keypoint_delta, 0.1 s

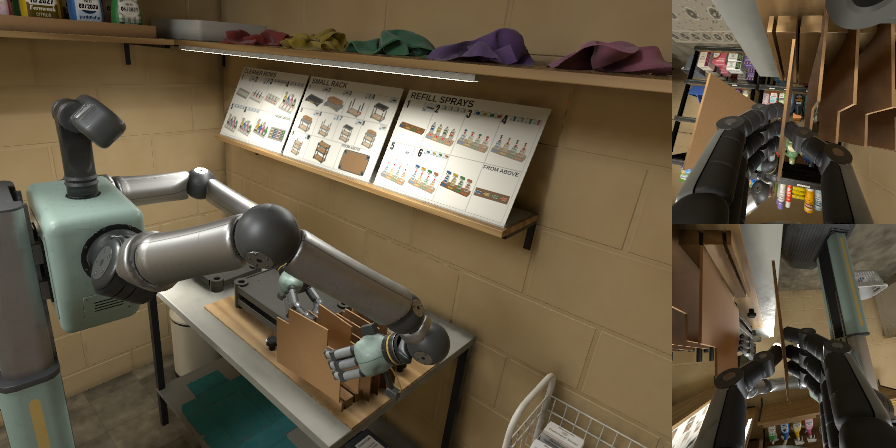R 40 624 788, -67 57 47, -60 -5 -80, 0, tips 0 -9 144, 23 7 146, 0 7 146, -23 7 146. L -25 667 999, 45 57 -69, 81 6 58, 0, tips 0 8 144, 23 -8 147, 0 -8 147, -23 -8 147. Base. Camera 1619, 2 37 93, 100 -6 0

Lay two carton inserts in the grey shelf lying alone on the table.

R481482508510502508507501510t500510496i500491496m500490495r500491496 L469492514506500505508498503t500488494i500509496m500509496r500510495
